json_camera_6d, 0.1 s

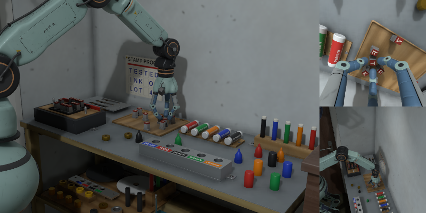R 20 32 1484, -1 96 29, -77 -20 61, 26, tips 0 -21 147, 18 11 146, -18 11 147. Base. Camera 517, 1 -96 -29
{"arm": {"position": [0.020, 0.032, 1.484], "rotation": [-0.643, 0.219, -0.734, -0.766, -0.197, 0.613], "gripper": 0.026, "thumb": [0.000, -0.021, 0.147], "index": [0.018, 0.011, 0.146], "middle": [-0.018, 0.011, 0.147]}, "base": [0.000, 0.000, 0.000]}

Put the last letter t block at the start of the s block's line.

{"arm": {"position": [0.020, 0.041, 1.488], "rotation": [-0.644, 0.220, -0.733, -0.765, -0.196, 0.613], "gripper": 0.027, "thumb": [0.000, -0.021, 0.146], "index": [0.017, 0.010, 0.146], "middle": [-0.018, 0.011, 0.147]}, "base": [0.000, 0.000, 0.000]}
